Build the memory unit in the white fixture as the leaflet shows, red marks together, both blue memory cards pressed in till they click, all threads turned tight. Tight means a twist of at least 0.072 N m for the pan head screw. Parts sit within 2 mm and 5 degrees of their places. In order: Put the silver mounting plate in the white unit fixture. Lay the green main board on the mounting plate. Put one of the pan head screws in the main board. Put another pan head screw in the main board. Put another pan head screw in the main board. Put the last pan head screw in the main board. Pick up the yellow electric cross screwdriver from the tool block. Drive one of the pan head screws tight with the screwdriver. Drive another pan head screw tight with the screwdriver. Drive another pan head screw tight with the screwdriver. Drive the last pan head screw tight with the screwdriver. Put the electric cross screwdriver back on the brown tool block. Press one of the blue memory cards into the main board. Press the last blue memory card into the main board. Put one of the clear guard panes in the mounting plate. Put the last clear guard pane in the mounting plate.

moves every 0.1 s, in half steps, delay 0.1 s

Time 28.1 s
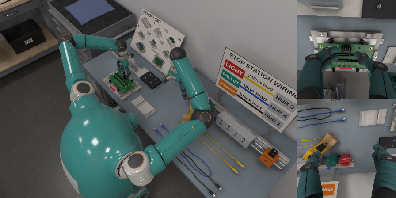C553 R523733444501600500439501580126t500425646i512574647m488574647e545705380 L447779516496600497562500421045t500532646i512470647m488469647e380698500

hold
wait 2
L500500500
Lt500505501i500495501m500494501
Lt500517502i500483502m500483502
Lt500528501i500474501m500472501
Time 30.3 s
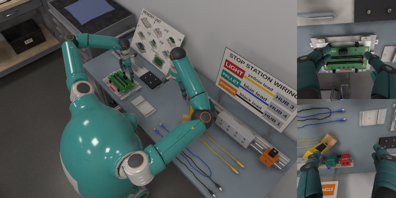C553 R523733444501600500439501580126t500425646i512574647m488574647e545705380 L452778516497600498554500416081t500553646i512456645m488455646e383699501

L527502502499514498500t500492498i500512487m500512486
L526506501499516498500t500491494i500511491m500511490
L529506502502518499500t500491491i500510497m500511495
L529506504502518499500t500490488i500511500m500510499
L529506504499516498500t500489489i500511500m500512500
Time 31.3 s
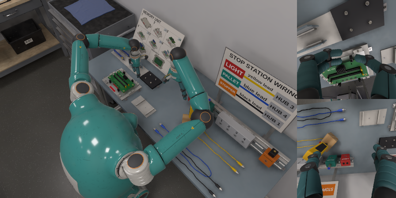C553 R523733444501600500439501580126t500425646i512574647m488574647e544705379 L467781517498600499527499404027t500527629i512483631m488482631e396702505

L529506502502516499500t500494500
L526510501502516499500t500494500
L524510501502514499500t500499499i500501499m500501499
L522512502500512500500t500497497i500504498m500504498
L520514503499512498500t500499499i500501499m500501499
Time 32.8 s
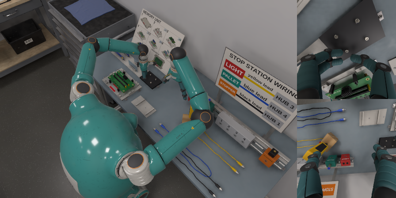C553 R523733444501600500439501580126t500425646i512574647m488574647e544705379 L479792518499600499502499400016t500517629i512484630m488484630e409710507

L500508500
L500506500
hold
hold
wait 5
L498506501
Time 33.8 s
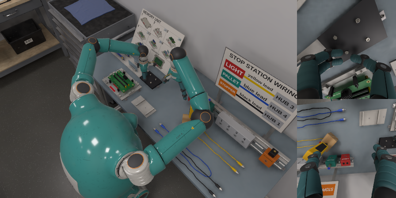C553 R523733444501600500439501580126t500425646i512574647m488574647e544705379 L479793518499600499502499400016t500517629i512484630m488484630e409710507

L498512501
L498514501
L500510500
L500506500
hold
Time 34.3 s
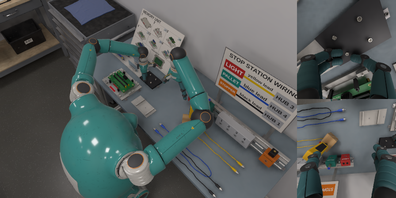C553 R523733444501600500439501580126t500425646i512574647m488574647e544705379 L479796518499600499502499400016t500517629i512484630m488484630e410712507

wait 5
Lt500494500i500505500m500505500
hold
Li500505500
Lt500497500i500505500m500505500
Lt500497500i500505500m500505500
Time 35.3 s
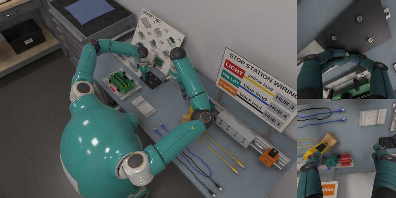C553 R523733444501600500439501580126t500425646i512574647m488574647e544705379 L479796518499600499502499400006t500512629i512489630m488489630e410712507

Lt500497500i500505500m500505500
Lt500501500i500501500m500502500
Lt500499498i500501498m500500499
Lt500497497i500503498m500501499
Lt500495497i500504498m500502498
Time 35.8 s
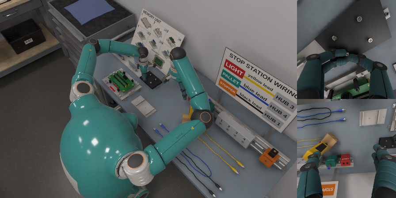C553 R523733444501600500439501580126t500425646i512574647m488574647e544705379 L479796518499600499502499400001t500511630i512492631m488494630e410712507

Lt500496498
Lt500498500i500503499m500501500
L500498500
L500490500
L500476500t500498499i500504498
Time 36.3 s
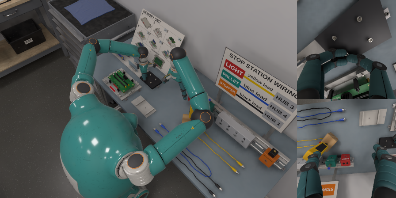C553 R523733444501600500439501580126t500425646i512574647m488574647e544705379 L479796518499600499502499400000t500509629i512492631m488495629e410712507

L500462500e493476498
L497450499500502500500e490470497
L493440498
L472446500500504500500
L436468501500510500500
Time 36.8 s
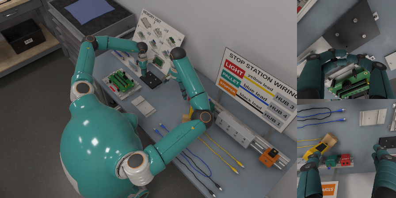C553 R523733444501600500439501580126t500425646i512574647m488574647e544705379 L478785518500600499501499400000t500509629i512492631m488495629e407706507

L409486503500516500500
L398496503500518500500
L396502502498516501500
L396502502498516501500
L396500504500518500500
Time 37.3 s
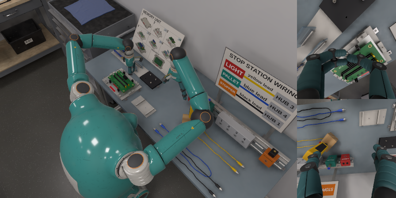C553 R523733444501600500439501580126t500425646i512574647m488574647e544705379 L456780519500600499488499401000t500509629i512492631m488495629e386700503

L396500504500518500500
L396500502499518503500
L396500502499516503500
L411508503500514500500
L436522501500510500500
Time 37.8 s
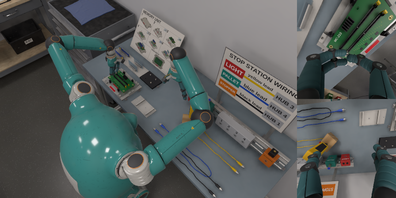C553 R523733444501600500439501580126t500425646i512574647m488574647e544705379 L428780520499600499472499404000t500509629i512492631m488495629e365693491

L462530502500506500500
L486530501
L498524501
L503514501
hold
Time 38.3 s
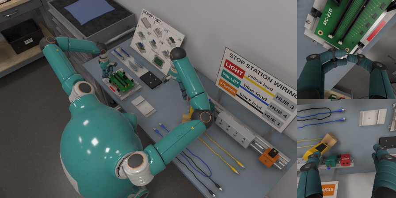C553 R523733444501600500439501580126t500425646i512574647m488574647e544705379 L418787520500600499467499405000t500509629i512492631m488495629e361692488

hold
hold
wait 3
L499504498
L499508498
L499512498
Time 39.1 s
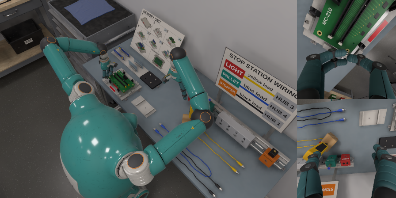C553 R523733444501600500439501580126t500425646i512574647m488574647e544705379 L418788520500600499467499405000t500509629i512492631m488495629e361692488

L500512500
L500508500
hold
hold
hold
